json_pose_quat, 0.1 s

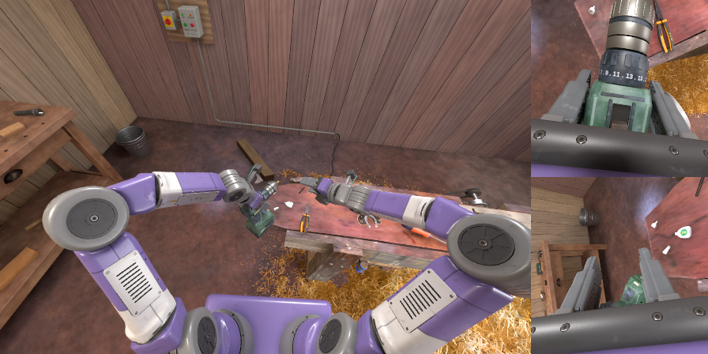R 510 -135 1046, 63 53 -57, -9 -67 -73, 46. L 447 49 1024, 36 -30 -89, -64 -77 0, 65. Camera 46 5 1674, 62 3 -79, 5 -100 0
{"right": {"position": [0.510, -0.135, 1.046], "rotation": [0.364, -0.868, 0.175, -0.289], "gripper": 0.046}, "left": {"position": [0.447, 0.049, 1.024], "rotation": [0.081, 0.913, -0.330, 0.225], "gripper": 0.065}}

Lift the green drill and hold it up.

{"right": {"position": [0.525, -0.099, 1.045], "rotation": [0.396, -0.857, 0.232, -0.234]}, "left": {"position": [0.445, 0.055, 1.029], "rotation": [0.081, 0.912, -0.331, 0.228], "gripper": 0.055}}
